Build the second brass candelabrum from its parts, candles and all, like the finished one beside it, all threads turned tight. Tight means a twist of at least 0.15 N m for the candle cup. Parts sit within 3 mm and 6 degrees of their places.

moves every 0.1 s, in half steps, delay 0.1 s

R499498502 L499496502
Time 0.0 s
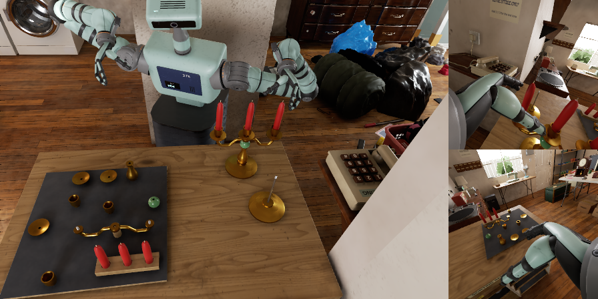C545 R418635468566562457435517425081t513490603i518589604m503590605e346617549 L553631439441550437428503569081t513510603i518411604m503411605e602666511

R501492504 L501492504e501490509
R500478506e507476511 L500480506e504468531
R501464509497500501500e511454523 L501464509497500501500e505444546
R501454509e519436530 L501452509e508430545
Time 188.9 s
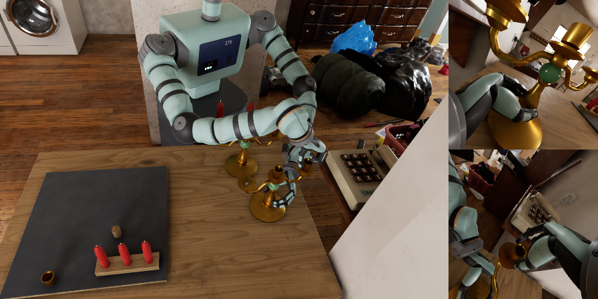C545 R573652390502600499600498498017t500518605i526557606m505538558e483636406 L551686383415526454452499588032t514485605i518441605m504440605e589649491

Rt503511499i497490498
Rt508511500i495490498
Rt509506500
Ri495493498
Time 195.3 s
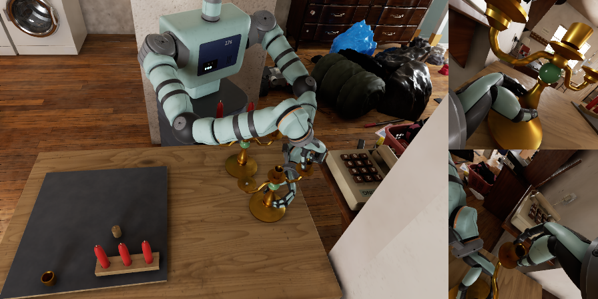C545 R573652390502600499600498498007t500525605i526551606m505538558e483636406 L551686383415526454452499588032t513485605i518441605m504440605e589649491

Rt510505499i493495498
Rt511505498i492494497
Rt512507498i493494498
Rt511508498i494493498
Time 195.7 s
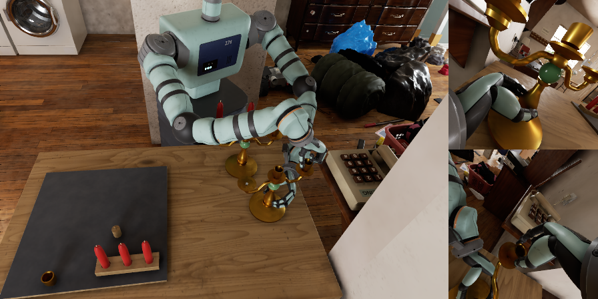C545 R573652390502600499600498498013t505521605i519554606m505538558e484636406 L551686383415526454452499588032t513485605i518441605m504440605e589649491

Rt509510498i496492498
R499496504t505501500i497501500
Rt503498500i498504500
Rt503496500i499505500
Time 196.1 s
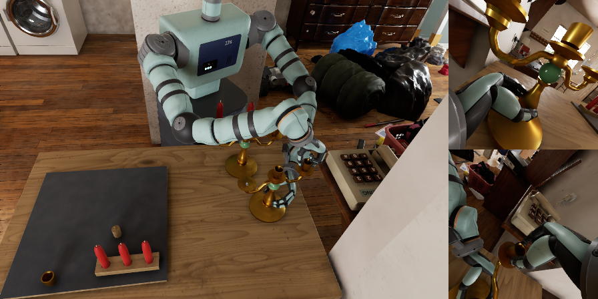C545 R572652390502600499600498498016t512519605i513556606m505538558e483636406 L551686383415526454452499588032t513485605i518441605m504440605e589649491

Rt499497500i502504500
Rt491500500i508501500
Rt485504500i514496500
Rt484508499i515493499
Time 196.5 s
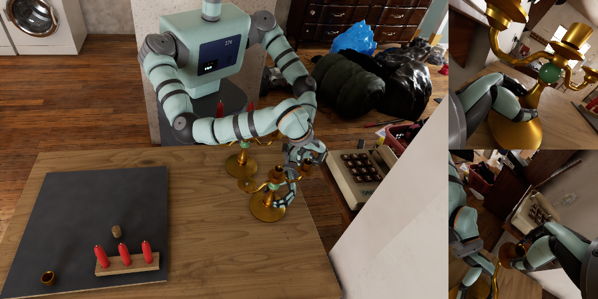C545 R573652390502600499600498498021t509516605i517560606m505538558e483636406 L551686383415526454452499588032t513485605i518441605m504440605e589649491

Rt491508499i509492499
Rt499509500i501491499
Rt505510500i495490499
Rt507510499i494490498
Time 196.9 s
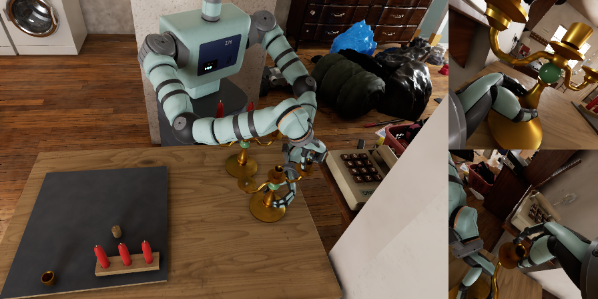C545 R573652390502600499600498498007t498524605i528551605m505538558e483636406 L551686383415526454452499588032t513485605i518441605m504440605e589649491

Rt508506500i495493498
Ri495494498
Rt509504500i494495498
Rt510505499i493495498
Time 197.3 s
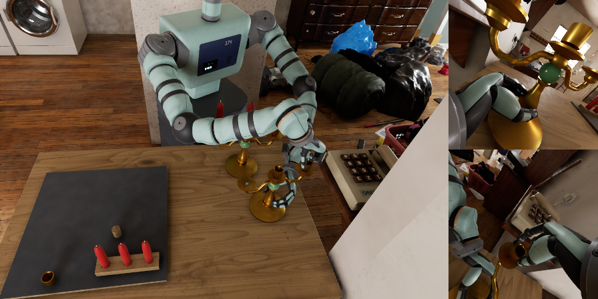C545 R573652390502600499600498498007t500525605i525551606m505538558e483636406 L551686383415526454452499588032t513485605i518441605m504440605e589649491

Rt511505498i492495497
Rt511506498i492494497
Rt511507498i493493498
Rt510509498
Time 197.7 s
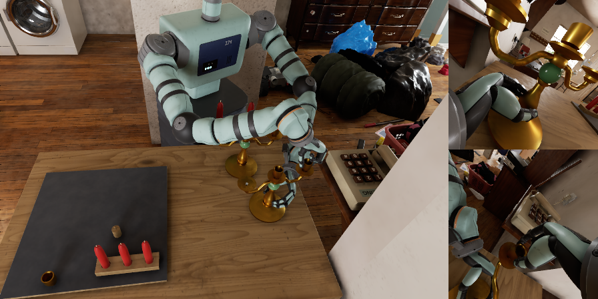C545 R573652390502600499600498498013t507520605i517555606m505538558e483636406 L551686383415526454452499588032t513485605i518441605m504440605e589649491

Rt508510498i498492498
Rt504499500i498502500
Rt502496500i498505500
Rt500496500i499505500
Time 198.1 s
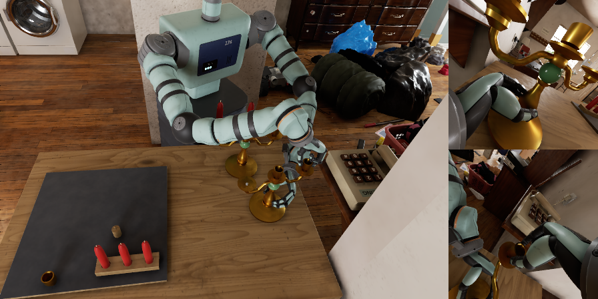C545 R573652390502600499600498498016t513518605i513556606m505538558e483636406 L551686383415526454452499588032t513485605i518441605m504440605e589649491

Rt494498500i505503500
Rt487502500i512499500
Rt484506500i516494500
Rt488509499i512493499
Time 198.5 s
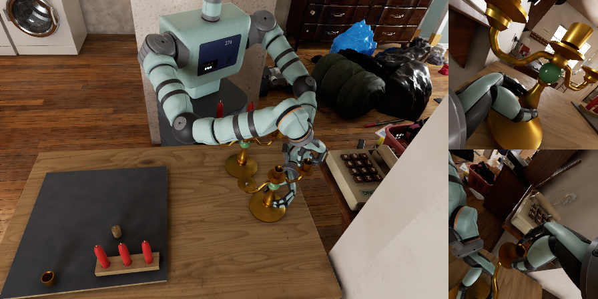C545 R573652390502600499600498498020t506516605i520559606m505538558e483636406 L551686383415526454452499588032t513485605i518441605m504440605e589649491

Rt496509499i505491499
Rt503510499i497490498
Rt507510500i494490498
Rt508506500
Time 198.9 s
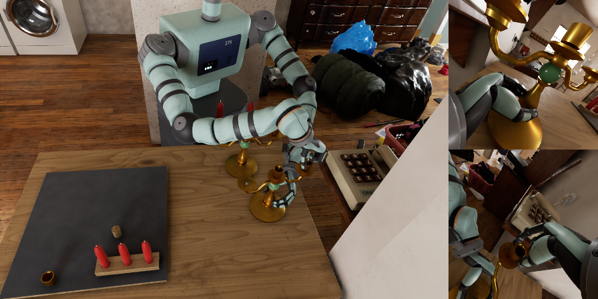C545 R573652390502600499600498498006t498526605i527550605m505538558e483636406 L551686383415526454452499588032t513485605i518441605m504440605e589649491

Rt508505500i495494498
Rt509505500i495494498
Rt509505499i493494498
Rt510505499i493495498
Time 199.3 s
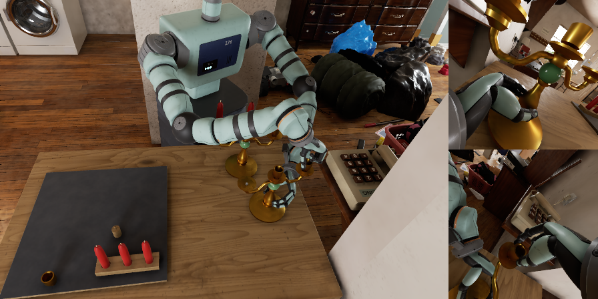C545 R573652390502600499600498498008t501524605i525552606m505538558e483636406 L551686383415526454452499588032t513485605i518441605m504440605e589649491

Rt511506498i492494497
Rt511507498i493493497
Rt510508498i494493498
Rt509510498
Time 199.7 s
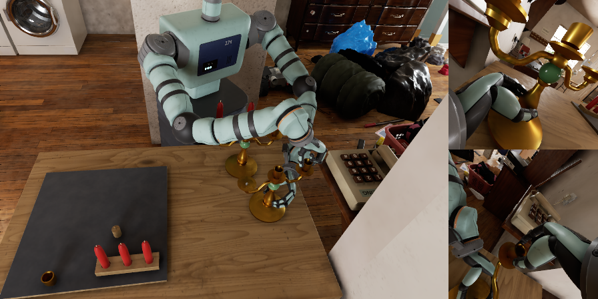C545 R573652390502600499600498498014t509520605i516555606m505538558e483636406 L551686383415526454452499588032t513485605i518441605m504440605e589649491

Rt505500500i498501500
Rt503497500i499504500
Rt502496500i499505500
Rt497497500i503504500
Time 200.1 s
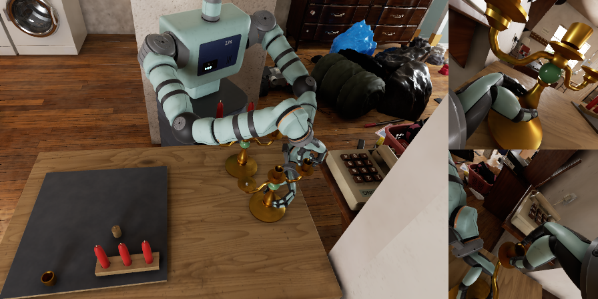C545 R573652390502600499600498498018t514518605i513558606m505538558e483636406 L551686383415526454452499588032t513485605i518441605m504440605e589649491

Rt489500500i509500500
Rt484505500i515496500
Rt484508499i513493500
Rt492509499i507492499
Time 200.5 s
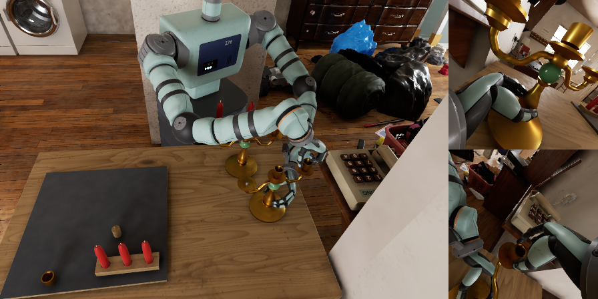C545 R573652390502600499600498498018t502518606i524558606m505538558e483636406 L551686383415526454452499588032t513485605i518441605m504440605e589649491

Rt501510500i500491499
Rt507510500i495490498
Rt509507500i495492498
Ri495493498
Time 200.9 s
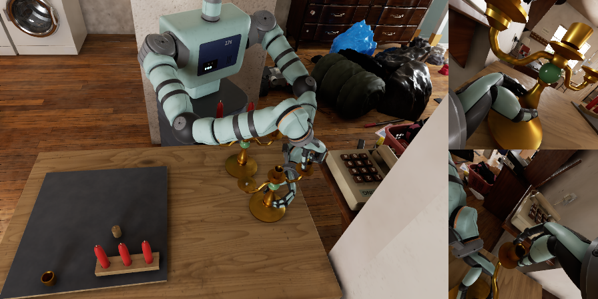C545 R573652390502600499600498498006t499526605i527551606m505538558e483636406 L551686383415526454452499588032t513485605i518441605m504440605e589649491

Rt508505500i495494498
Rt509504499i494494498
Rt510505499i493494498
Rt511505498i493494497
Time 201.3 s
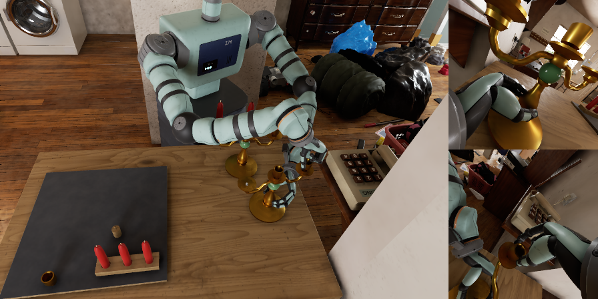C545 R573652390502600499600498498009t502524605i524552606m505538558e483636406 L551686383415526454452499588032t513485605i518441605m504440605e589649491

Rt511506498i492494497
Rt511508498i493493497
Rt510509498i495492498
Rt506500500i497501500
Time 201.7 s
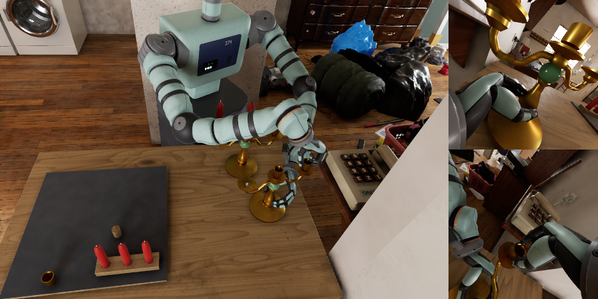C545 R573652390502600499600498498014t510520605i514555606m505538558e483636406 L551686383415526454452499588032t514485605i518441605m504440605e589650491

Rt504498499i499503500
Rt503496500i499505500
Rt500497500i501504500
Rt492499500i506502500
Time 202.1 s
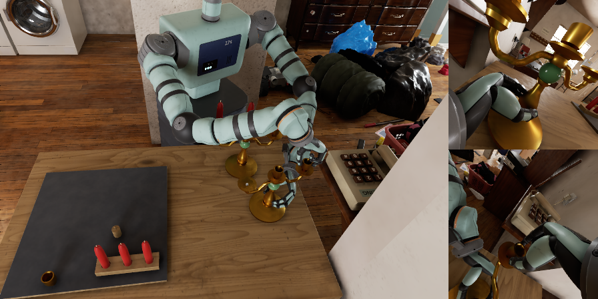C545 R573652390502600499600498498019t514517605i512559606m505538558e483636406 L551686383415526454452499588032t514485605i518441605m504440605e589650491

Rt486503500i513497500
Rt483507500i515494500
Rt489509500i510493500 Lt500479495i499513496
Rt497510499i503492499
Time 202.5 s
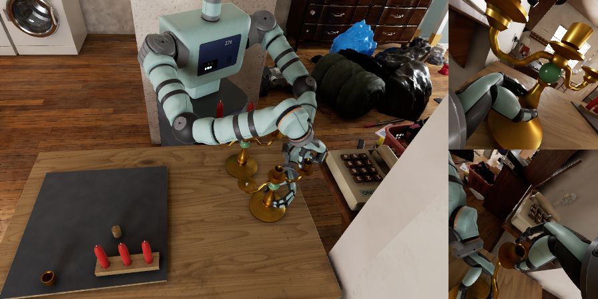C545 R573652390502600499600498498016t499519605i526556606m505538558e483636406 L551686383415526454452499588032t513485605i518441605m504440605e589649491

Rt505511499i496490498
Rt508510500i494489498
Rt508505500i495493498
Rt508504500i495494498
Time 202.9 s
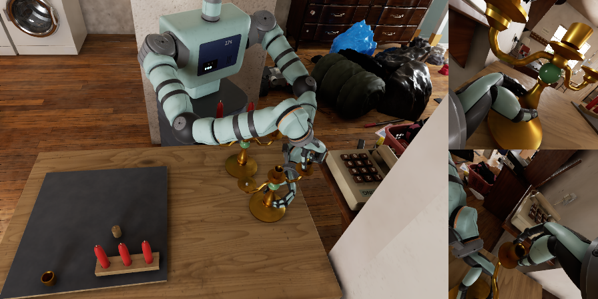C545 R573652390502600499600498498005t499526605i526550606m505538558e483636406 L551686383415526454452499588032t513485605i518441605m504440605e589649491

Rt508504500i494494498
Rt510505499i494495498
Rt511505499i493495498
Rt512506498i493494497
